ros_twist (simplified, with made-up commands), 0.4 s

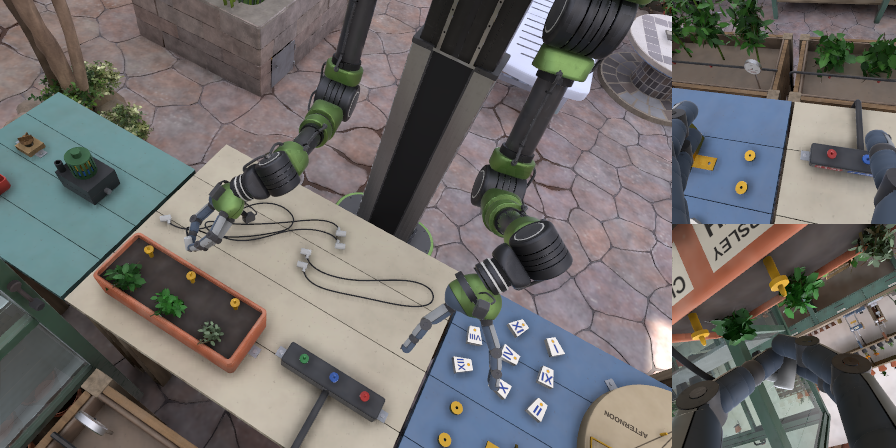R 694 -247 173, 89 -11 -44, 28 89 35, 0, tips 0 -9 144, 12 -1 145, -12 15 147. L 676 303 302, 75 19 -63, 13 -98 -14, 126, tips 0 75 145, 12 -74 147, -12 -74 147. Base. Camera 1002 154 1006, -53 -18 -83, -51 85 14

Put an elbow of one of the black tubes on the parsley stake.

right_twist: {linear: {x: 0.052, y: 0.021, z: -0.022}, angular: {x: -0.87, y: 0.70, z: 0.26}}
right_gripper: {position: 0.000}
right_thumb: {thumb_x: 0.000, thumb_y: 0.000, thumb_z: 0.000}
right_index: {index_x: 0.000, index_y: 0.000, index_z: 0.000}
right_middle: {middle_x: 0.000, middle_y: 0.000, middle_z: 0.000}
left_twist: {linear: {x: 0.000, y: 0.000, z: 0.000}, angular: {x: 0.00, y: 0.00, z: 0.00}}
left_gripper: {position: 0.126}
left_thumb: {thumb_x: 0.000, thumb_y: 0.000, thumb_z: 0.000}
left_index: {index_x: 0.000, index_y: 0.000, index_z: 0.000}
left_middle: {middle_x: 0.000, middle_y: 0.000, middle_z: 0.000}
cmd_vel: {linear: {x: 0.000, y: 0.000}, angular: {z: 0.000}}
